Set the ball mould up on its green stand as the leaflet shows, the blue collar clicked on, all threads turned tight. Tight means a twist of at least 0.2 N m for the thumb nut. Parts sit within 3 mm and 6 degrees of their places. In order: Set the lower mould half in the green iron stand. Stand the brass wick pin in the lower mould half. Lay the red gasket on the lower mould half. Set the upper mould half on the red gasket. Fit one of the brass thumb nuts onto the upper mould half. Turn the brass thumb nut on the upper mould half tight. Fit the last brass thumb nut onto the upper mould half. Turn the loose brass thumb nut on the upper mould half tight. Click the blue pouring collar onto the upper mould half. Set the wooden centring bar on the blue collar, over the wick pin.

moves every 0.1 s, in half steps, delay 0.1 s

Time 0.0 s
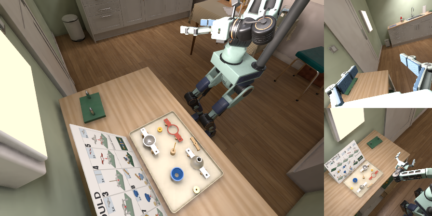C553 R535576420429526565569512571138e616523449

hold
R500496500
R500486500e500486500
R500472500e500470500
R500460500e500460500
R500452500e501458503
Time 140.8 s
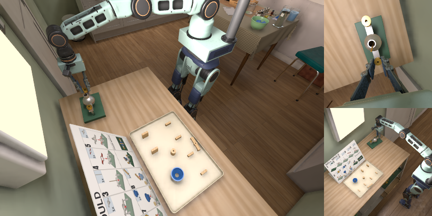C553 R401646392498600499405498467023e478565435

R499498502498612499500
R499498502498612499500
R499498502498604499500
R499498502500566500500
hold
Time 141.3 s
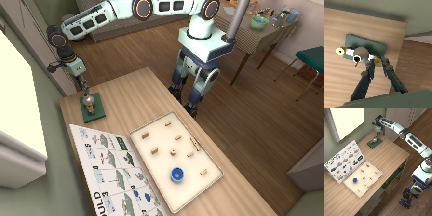C553 R401646392498600500422499563023e479565434

hold
R499498502500500500500
hold
R499498502500498500510
R499498502500494500509
R500498500500484500500
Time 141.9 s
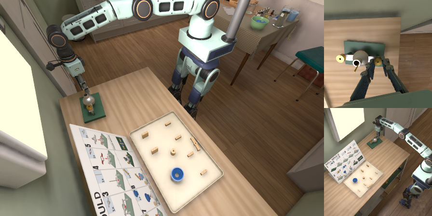C553 R401646392498600500429498571028e479565433

R501502498500448500500
R501502498502410501500
R500500500502392501500
R500498500502388501500
R500500500502388501500
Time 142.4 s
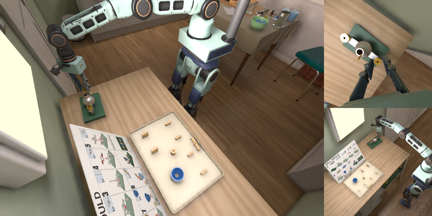C553 R401646392497600499401498511032e479564434

R500500500502388501500
R500500500503388500500
R500502500503388500500
R500502500502388501500
R502500501502388501500
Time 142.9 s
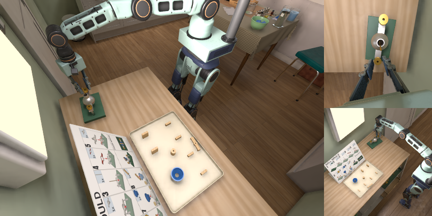C553 R401646392498600500441499419032e478566435

R502498501502390501500
R500500500502390501500
R500500500502390501500
R500500500502386501500
R500500500502388501500
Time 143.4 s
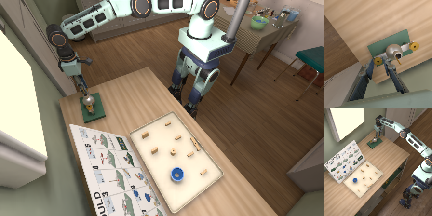C553 R401646392498600499539500408032e478565436

R500500500503388503500
R500500500503388503500
R500500500502388501500
R500502500503390500500
R500500500503388500500
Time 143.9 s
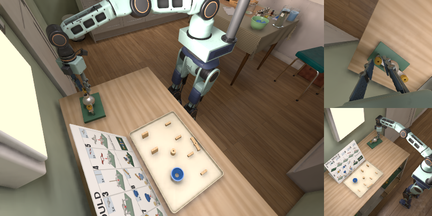C553 R401646392498600499599502487032e477565437

R501500498502388501500
R500500500502388501500
R499500502502390501500e498504509
R500500500502388501500
R500500500502388501500
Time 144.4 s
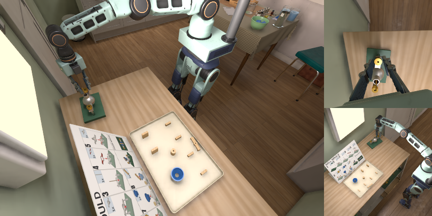C553 R401646392498600499561502579032e477567438

R500500500502388501500
R500500500502388501500
R499500502502394501500
R500500500502434501500
R500500500502476501500
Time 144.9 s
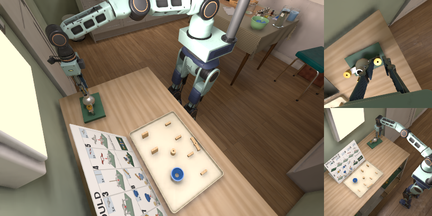C553 R401646392498600500468500595032e477567439

hold
hold
R500502500498504499468
R500500500498514499500
R500500500500552500500
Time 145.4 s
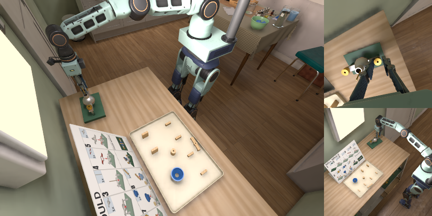C553 R401646392498600499466500594027e477567439

R499500502500590500500
R499500502498610499500
R499500502498612499500
R499498502498612499500
R499498502497612500500
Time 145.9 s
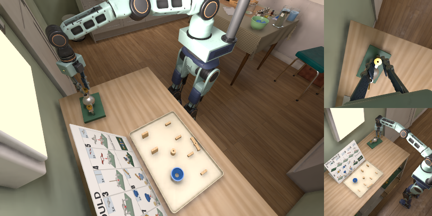C553 R401646392498600500549501587025e477567438

R499498502497612500500
R499498502497610500500e496498502
R499498502498612499500
R499498502498612499500
R499498502498610499500
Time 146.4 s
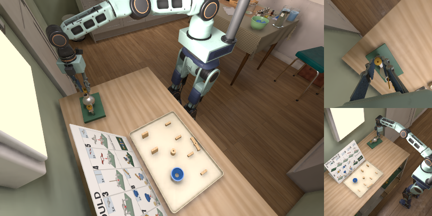C553 R401646392498600500600502501025e477566438

R499498502498612499500
R499498502498614499500
R499498502498612499500
R497498500497612500500
R497498500497612500500
